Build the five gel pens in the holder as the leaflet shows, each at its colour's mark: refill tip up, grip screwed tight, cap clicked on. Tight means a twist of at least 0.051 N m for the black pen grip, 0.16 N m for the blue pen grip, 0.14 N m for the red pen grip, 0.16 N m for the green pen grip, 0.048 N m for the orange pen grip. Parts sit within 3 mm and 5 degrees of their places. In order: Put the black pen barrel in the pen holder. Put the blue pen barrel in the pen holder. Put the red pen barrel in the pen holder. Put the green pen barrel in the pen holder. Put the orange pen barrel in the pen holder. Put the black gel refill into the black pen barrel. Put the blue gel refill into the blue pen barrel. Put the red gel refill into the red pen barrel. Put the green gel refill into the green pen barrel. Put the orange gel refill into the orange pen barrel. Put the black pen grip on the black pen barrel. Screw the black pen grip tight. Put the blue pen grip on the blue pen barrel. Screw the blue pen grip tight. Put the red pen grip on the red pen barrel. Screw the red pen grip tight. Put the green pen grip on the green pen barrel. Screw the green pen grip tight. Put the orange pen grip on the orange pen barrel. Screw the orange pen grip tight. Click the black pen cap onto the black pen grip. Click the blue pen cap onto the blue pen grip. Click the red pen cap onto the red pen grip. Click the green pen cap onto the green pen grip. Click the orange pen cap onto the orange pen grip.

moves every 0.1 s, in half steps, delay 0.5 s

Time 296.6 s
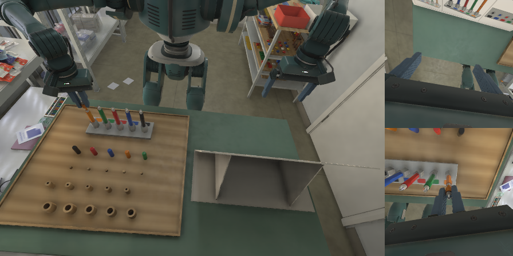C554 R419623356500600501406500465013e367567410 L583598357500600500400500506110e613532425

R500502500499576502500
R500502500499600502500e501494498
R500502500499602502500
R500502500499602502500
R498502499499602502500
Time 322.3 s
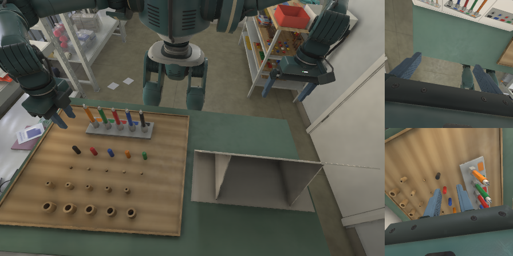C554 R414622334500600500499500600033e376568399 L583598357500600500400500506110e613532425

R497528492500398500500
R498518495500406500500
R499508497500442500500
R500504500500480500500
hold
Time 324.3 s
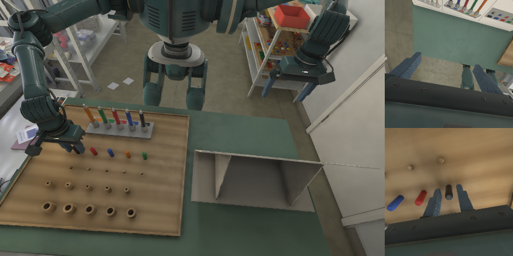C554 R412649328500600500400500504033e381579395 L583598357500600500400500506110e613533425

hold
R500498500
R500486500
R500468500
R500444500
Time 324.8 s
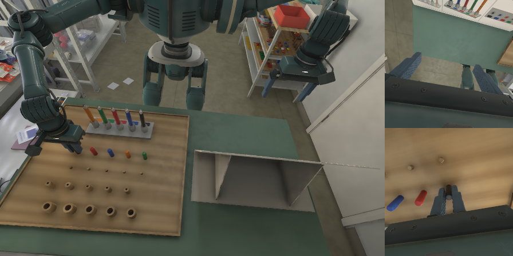C554 R412649327500600500400500504014e381579395 L583598357500600500400500506110e613533425

R500424500
R500412500
R504404502
R516406507
R533412514
R557432525
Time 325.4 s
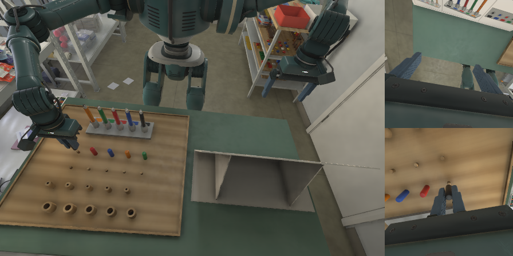C554 R412635328500600500400500504014e380574396 L583598357500600500400500506110e613533425

R576458535
R587482540
R591496542e517494486
R593504543e523490482
R591504542e527498479
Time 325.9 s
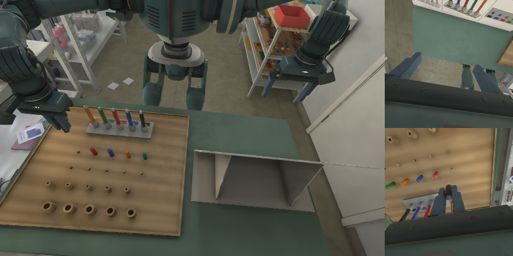C554 R419614331500600500400500504014e380565395 L583598357500600500400500506110e613533425

R591504542e533504475
R591504542e541498472
R586504542
R578502536
R559502526
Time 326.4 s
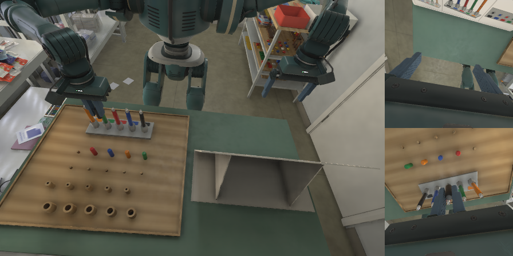C554 R444612343499600500400499504014e385563391 L583598357500600500400500506110e613533425

R537502516
R518500508
hold
hold
hold
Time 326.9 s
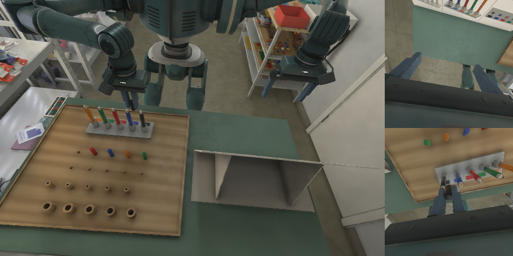C554 R465613353499600500400499504014e396563384 L583598357500600500400500506110e613533425

R498512499
R497524501
R497528501
R498524499
R500520500
R500516500
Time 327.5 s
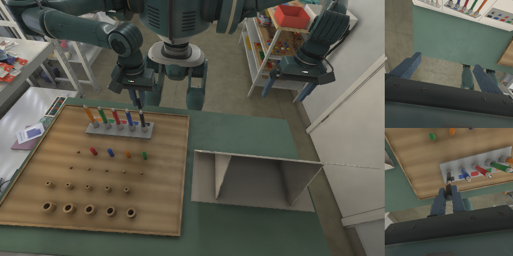C554 R468614354500600500400500504014e398563383 L583598357500600500400500506110e613533425

R500512500
R500514500
hold
hold
R499506502
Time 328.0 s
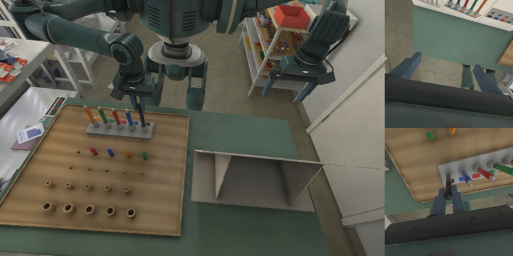C554 R467620354500600500400500504014e397566383 L583598357500600500400500506110e613533425

R499502502502500501515
R498502499500500500510
hold
R500498500
R502494501
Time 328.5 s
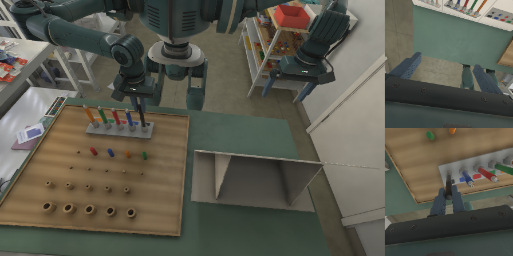C554 R467620354500600500400500504014e397566383 L583598357500600500400500506110e613533425

R500482500
R497468497500500500508
R486454483
R469452467
R448472444
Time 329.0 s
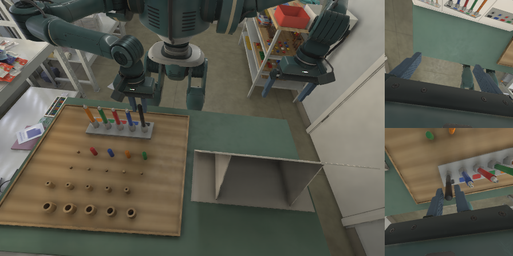C554 R467620354500600500400500504024e397566383 L583598357500600500400500506110e613533425

R435500430
R432526426
R436546431
R450570445
R465586461
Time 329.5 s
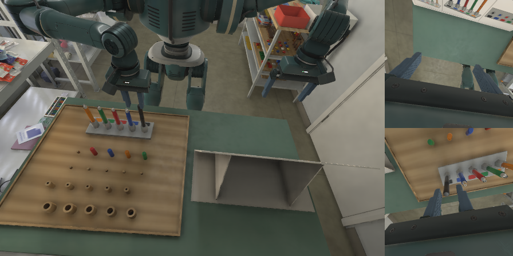C554 R463610349500600500400500504032e395562384 L583598357500600500400500506110e613533425

R473594471
R479590478
R487568485
R491544490
R496522494
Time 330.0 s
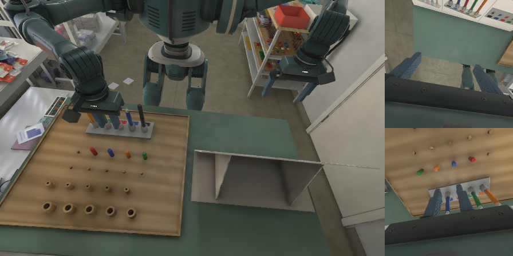C554 R446622331500600500400500504032e394569385 L583598357500600500400500506110e613533425

hold
hold
hold
R499508502
R501518503
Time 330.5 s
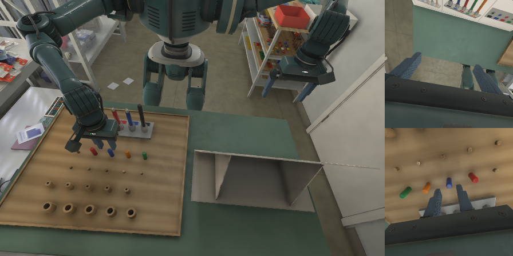C554 R442640326500600500400500504032e395577385 L583598357500600500400500506110e613533425

R501528503
R500532500
R500530500
R500522500
R500512500
hold
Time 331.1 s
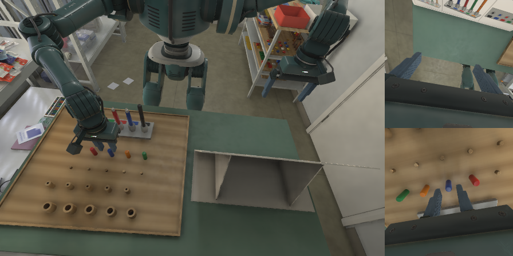C554 R442643326500600500400500504032e395578385 L583598357500600500400500506110e613533425

hold
R500500500500500500468
hold
hold
hold
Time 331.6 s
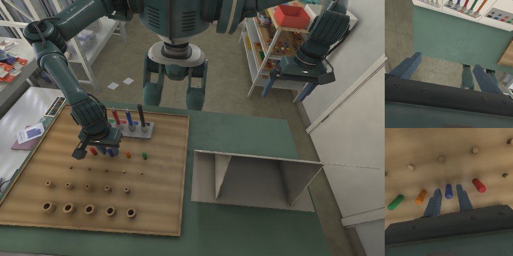C554 R442649326500600500400500504032e396581385 L583598357500600500400500506110e613533425

hold
hold
R500496500
R500484500
R500466500
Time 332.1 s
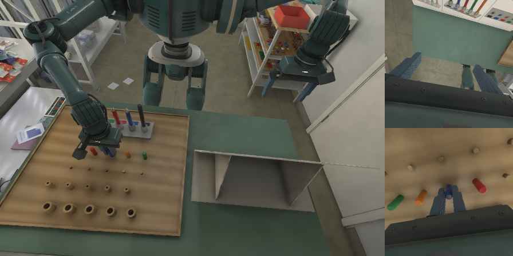C554 R442649326500600500400500504014e396581385 L583598357500600500400500506110e613533425

R500442500
R500420500
R501406503
R502400505e494446499
R510404522
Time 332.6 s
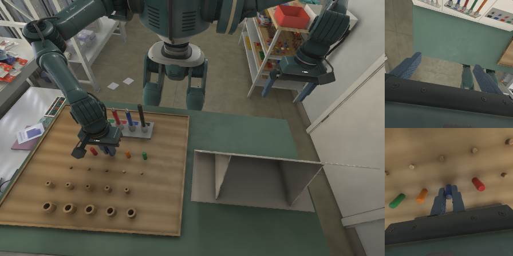C554 R442645327500600500400500504014e395579385 L583598357500600500400500506110e613533425

R521418542
R533444565
R541470581
R539492585
R537504580
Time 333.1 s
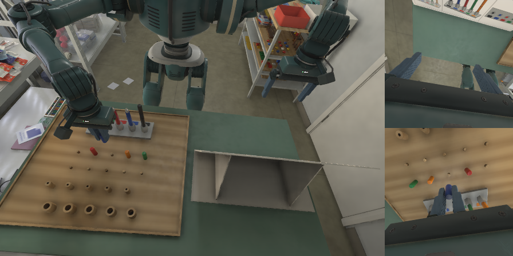C554 R444618330500600499400500504014e393567386 L583598357500600500400500506110e613534425

R530506561
R522504540
R509502519
R504502506
hold
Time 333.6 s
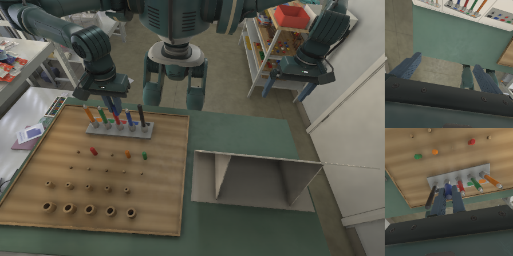C554 R453613349500600499400500504014e388563389 L583598357500600500400500506110e613534425

hold
R499512497
R499522497
R499526497
R500524500
R500520500
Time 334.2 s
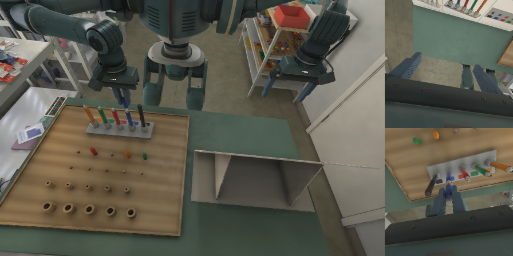C554 R455613355500600500400500504014e388564389 L583598357500600500400500506110e613534425

R500514500
R500512500
R499514502
R497514501
hold
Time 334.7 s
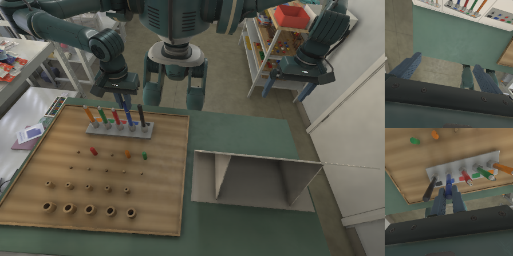C554 R455619355500600500400500504014e388567389 L583598357500600500400500506110e613534425

hold
hold
R498508499
R498502499502500501515
R500502500502500501510
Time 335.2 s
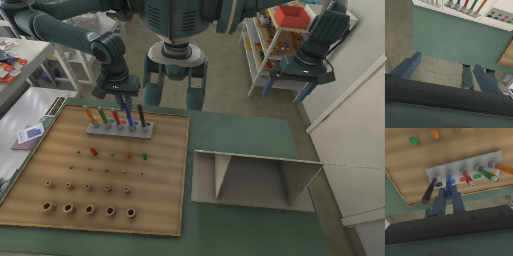C554 R456620355500600500400500504014e388567389 L583598357500600500400500506110e613534425

hold
hold
R500496500
R500482500
R497466497500500500508
R481454483
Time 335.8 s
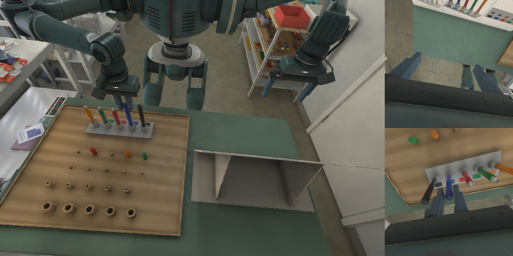C554 R455620355500600501400500504024e388567389 L583598357500600500400500506110e613534425

R462454466
R443472447
R429500432
R426524429
R430544435
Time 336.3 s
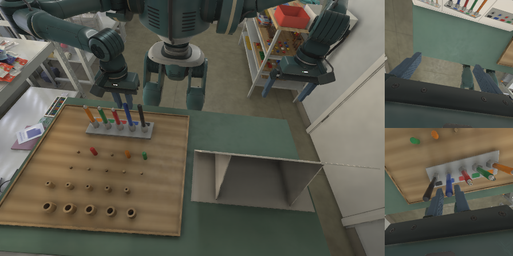C554 R455615354500600501400500504029e388564389 L583598357500600500400500506110e613534425

R444568447e497524501
R459588460e499532502
R470594469497500501500e503534499
R477590477e505536498
R483570484
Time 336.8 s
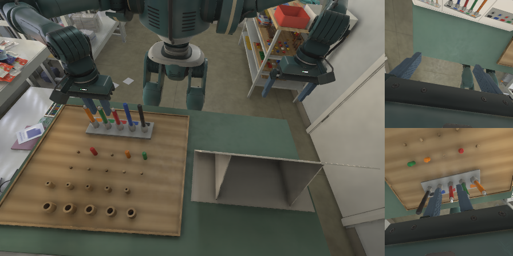C554 R438613337500600501400500504032e385565391 L583598357500600500400500506110e613534425

R489546491
R495522496
hold
hold
hold
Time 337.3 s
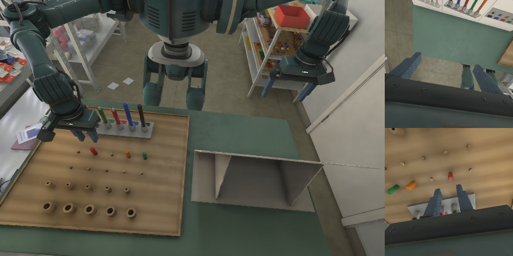C554 R428636328500600500400500504032e386574390 L583598357500600500400500506110e613534425

R500500500
R500506500
R500514500
R500524500
R500534500
R500534500
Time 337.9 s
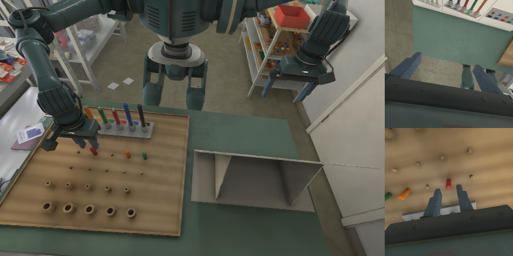C554 R427640327500600500400500504032e386575390 L583598357500600500400500506110e613534425

R500528500
R500518500
hold
hold
R500500500500500500468
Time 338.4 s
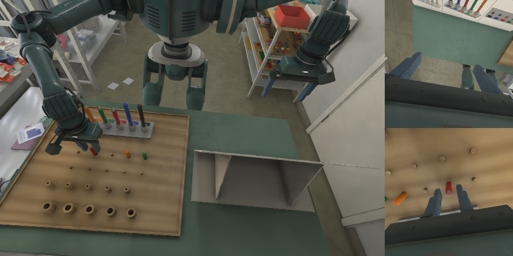C554 R427648327500600500400500504032e387578390 L583598357500600500400500506110e613533425

hold
hold
hold
hold
hold
R500496500
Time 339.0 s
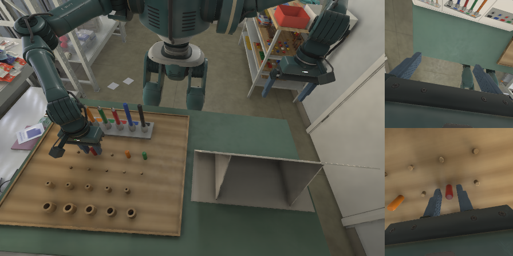C554 R427649327500600500400500504027e388580390 L583598357500600500400500506110e613533425

R500484500
R498466499
R500440500
R501418503
R501402503
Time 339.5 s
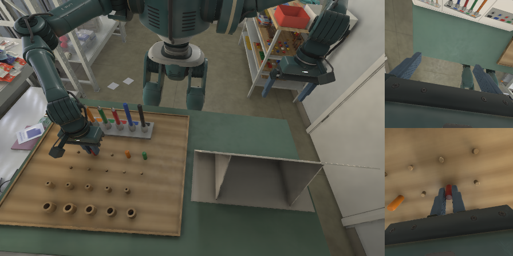C554 R427649327500600500400500504014e388579390 L583598357500600500400500506110e613534425

R504398506
R513404521
R526418544
R539446565
R548476580
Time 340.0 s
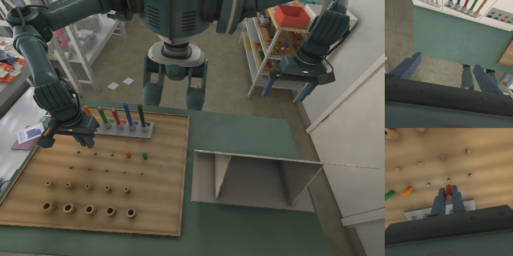C554 R427631327500600499400500504014e385572390 L583598357500600500400500506110e613534425

R551494583
R546502579
R534506561e492494508
R524506541e493496506
R512504518
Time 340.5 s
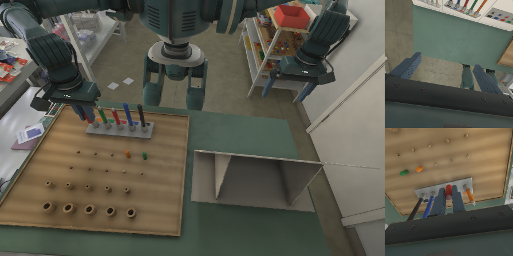C554 R435612341499600499400499504014e381564394 L583598357500600500400500506110e613534425

hold
hold
R500500500
R500502500
R501510498
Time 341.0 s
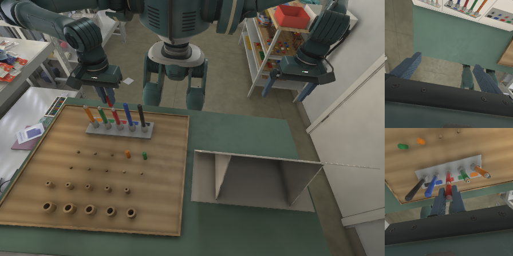C554 R443613355500600500400500504014e380564395 L583598357500600500400500506110e613533425

R499520497
R499524497
R500524500
R500520500
R500516500
R500512500
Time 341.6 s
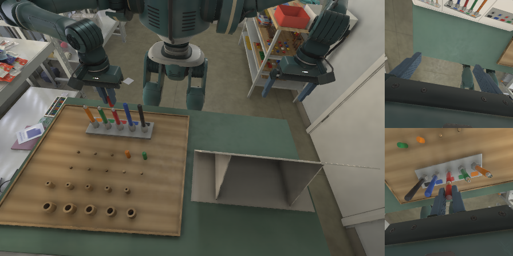C554 R443616355500600500400500504014e380565395 L583598357500600500400500506110e613533425

R500514500
hold
hold
hold
R497506501
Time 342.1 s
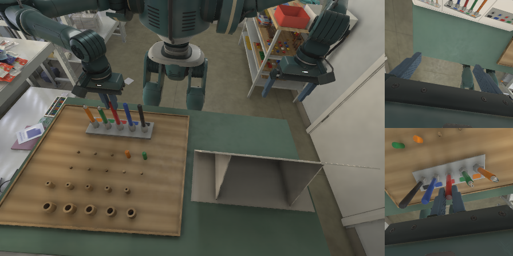C554 R444620355500600500400500504014e380567395 L583598357500600500400500506110e613533425

R497502501500500500514
R498500499500500500510
hold
hold
R500498500
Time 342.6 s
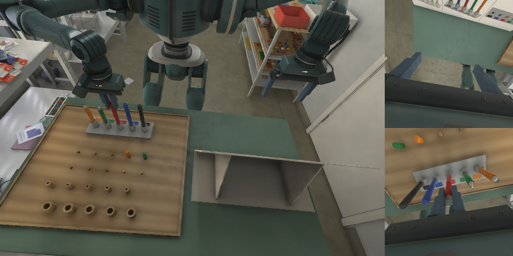C554 R444620355500600500400500504014e380567395 L583598357500600500400500506110e613533425

R500486500
R503470499500500500508
R511454490
R523448477
R543468456
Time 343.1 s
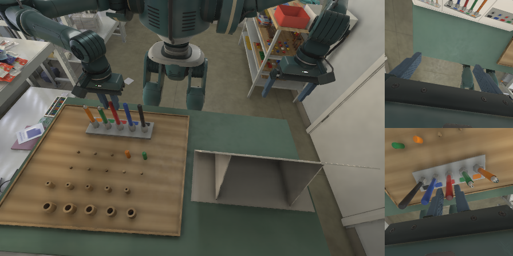C554 R443620355500600500400500504024e379567395 L583598357500600500400500506110e613533425

R558496438
R565510430
R565516432
R560536439
R553558444
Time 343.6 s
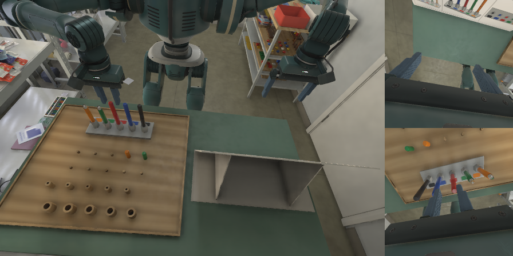C554 R449610350500600500400500504032e386563390 L583598357500600500400500506110e613533425

R539576456
R529586469
R521584477
R518578479
R514558484
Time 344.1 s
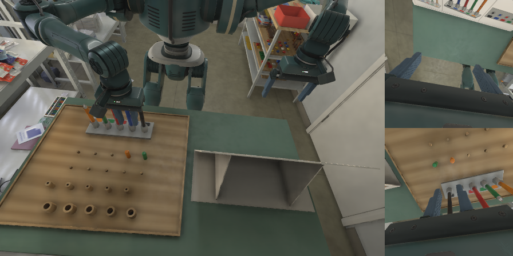C554 R467619331500600501400500504032e407566379 L583598357500600500400500506110e613533425

R508538491
R504518495
R501506498
hold
hold
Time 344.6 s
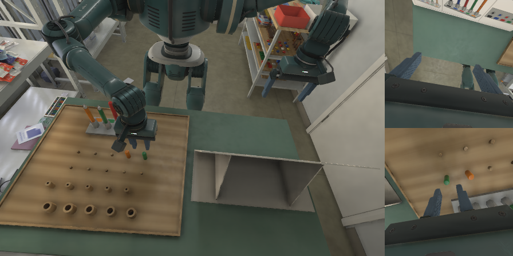C554 R472638326500600500400500504032e417576377 L583598357500600500400500506110e613533425

R499510502
R499520502
R499530502
R500532500
R500530500
R500524500
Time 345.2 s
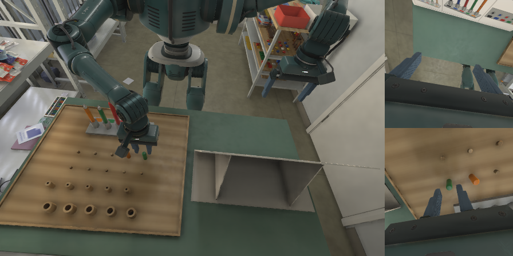C554 R472640325500600500400500504032e418577377 L583598357500600500400500506110e613533425

R500512500
hold
R500500500500500500468
hold
hold
